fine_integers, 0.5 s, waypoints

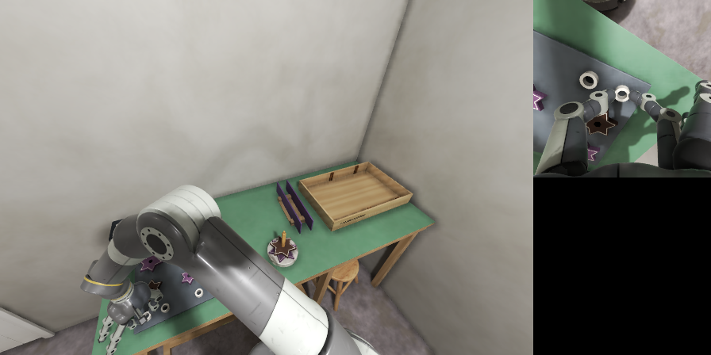R 343 521 31, 0 0 -100, -63 77 0, 21, tips 0 -23 175, 30 119 161, 0 21 178, -30 120 161. Base. Camera 25 144 854, 77 -11 -63, -15 -99 0
34320,52115,3119,-10573,29582,-4,2145,0,-2333,17532,3034,11940,16139,0,2141,17786,-3034,11977,16082,0,0,0

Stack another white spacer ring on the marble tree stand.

34387,51870,5149,-10585,29593,4,682,0,-1937,17394,3034,10474,17139,0,1370,17551,-3034,10507,17089,22,-1,0
